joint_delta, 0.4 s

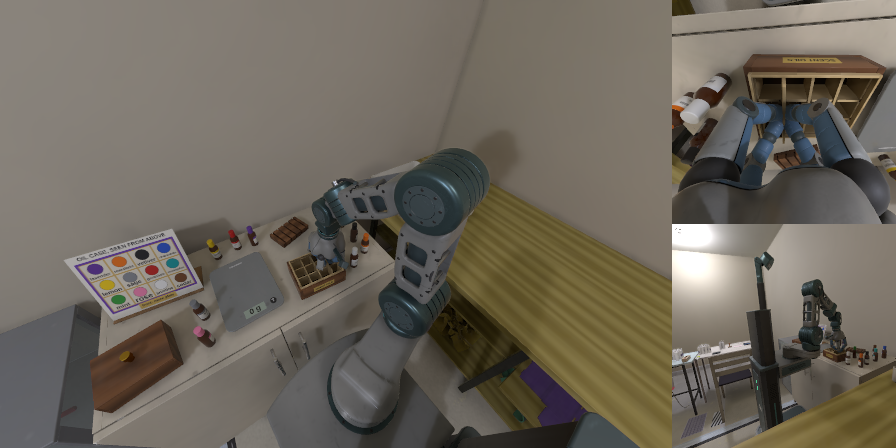R joints 76 -84 -1 136 3 35 -31, 402 -136 75, 17 -2 -98, 79 59 13, 4, tips 0 -12 155, 11 0 156, 0 11 156, -12 0 155. Torso joints 555. Base. Camera 7 114 710, 56 -42 -71, -60 -80 0

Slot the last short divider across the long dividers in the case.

R499502497496500507499518t500490501i510500501m500511501r491500502
